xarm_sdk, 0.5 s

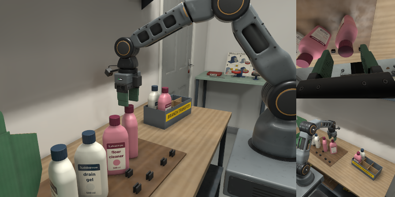R 547 94 230, 0 0 -100, 3 -100 0, 60. Base. Camera 132 711 456, 46 -84 -28, -88 -48 0
arm.set_servo_cartesian([546.5, 94.4, 230.3, -180.0, 0.0, 1.5])
arm.set_gripper_position(540)
base.move(0.0, 0.0, 0.0)

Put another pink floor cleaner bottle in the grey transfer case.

arm.set_servo_cartesian([546.8, 94.4, 193.7, -179.7, -0.4, 1.5])
arm.set_gripper_position(178)
base.move(0.1, 0.0, 0.0)
